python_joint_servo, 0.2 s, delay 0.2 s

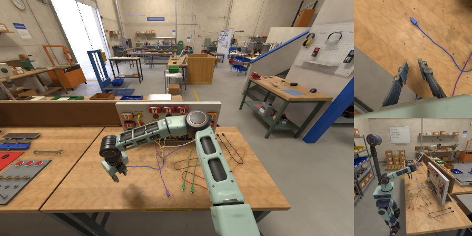R joints -3 72 80 103 -85 69 52, 366 445 104, 14 17 -97, 81 -59 1, 34. Torso joints 433. Base. Head 0 34. Camera 8 136 727, 83 0 -56, 0 -100 0
arm.servo_j([-0.060, 1.260, 1.389, 1.797, -1.490, 1.197, 0.915])
arm.gripper.move(0.034)
torso.move(0.433)
base.move(0.000, 0.000, 0.000)
head.move(0.000, 0.595)

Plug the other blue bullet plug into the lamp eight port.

arm.servo_j([0.054, 1.438, 1.405, 1.629, -1.604, 0.895, 0.303])
torso.move(0.431)
